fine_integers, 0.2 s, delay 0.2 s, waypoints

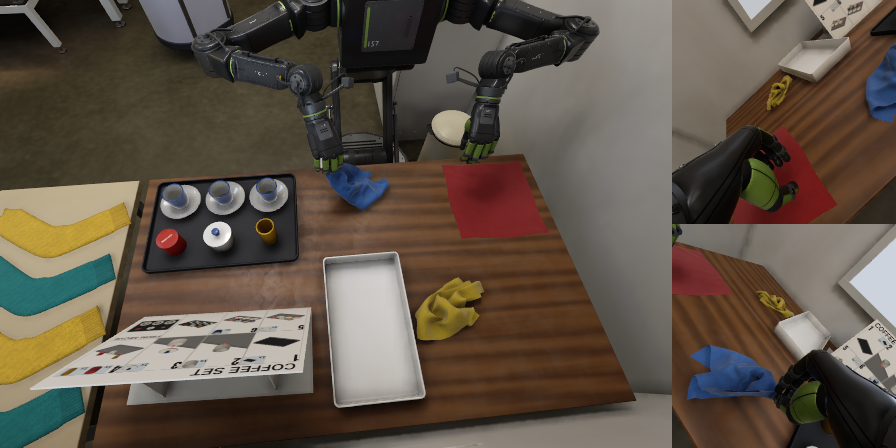R 477 -203 131, 3 2 -100, 94 35 4, 0, tips 16 43 123, 21 55 126, 4 52 124, -12 49 122, -28 51 109. L 454 174 120, 2 -2 -100, -98 17 -3, 28, tips 15 -25 124, 21 -68 125, 4 -69 125, -13 -69 121, -27 -71 109. Base. Camera 987 -245 802, -44 5 -90, 9 100 1
47668,-20307,13058,17846,25633,542,0,1584,4264,12286,2061,5540,12580,390,5245,12449,-1241,4868,12184,-2776,5054,10927,45423,17420,11999,-20191,23990,-477,2814,1513,-2540,12411,2074,-6835,12500,417,-6873,12514,-1252,-6921,12149,-2731,-7119,10945,0,0,0

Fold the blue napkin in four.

47714,-19809,14058,17797,25663,544,7,1712,5759,11666,2000,4330,12073,446,4950,12324,-1241,4954,12185,-2767,5051,10927,45413,17391,11994,-20191,24027,-506,2795,1517,-2585,12369,2074,-6752,12529,421,-6905,12531,-1258,-6995,12155,-2715,-7146,10943,-13,-3,2
